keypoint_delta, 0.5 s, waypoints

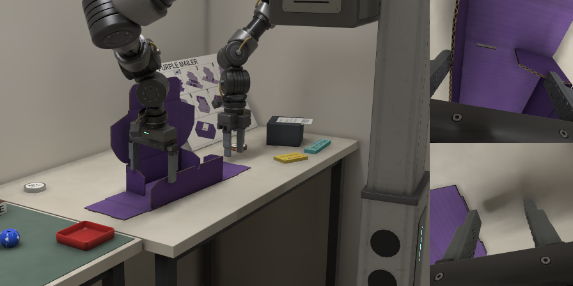R 60 512 1898, -1 100 0, 61 0 79, 53. L -150 467 1535, -3 99 11, -81 -9 58, 110. Base. Camera 540, 0 25 97, 100 0 0

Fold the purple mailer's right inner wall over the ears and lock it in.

R490512508501500499499500501 L495513503515509488508494492 B500500500
